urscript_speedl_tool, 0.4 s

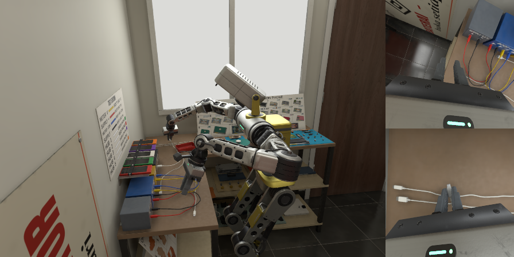R -222 695 1711, -17 88 45, 93 0 36, 11. L -65 534 779, -42 90 -9, -22 0 97, 21. Base. Camera 740, -2 34 94, 100 6 0

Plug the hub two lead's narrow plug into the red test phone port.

speedl(in_tool([-0.035, -0.023, -0.218, 0.14, 0.01, -0.23]), a=5) # right
rq_move(255) # right
speedl(in_tool([0.000, 0.000, 0.000, 0.00, 0.00, 0.00]), a=5) # left
rq_move(207) # left
set_base([0.000, 0.000, 0.000])
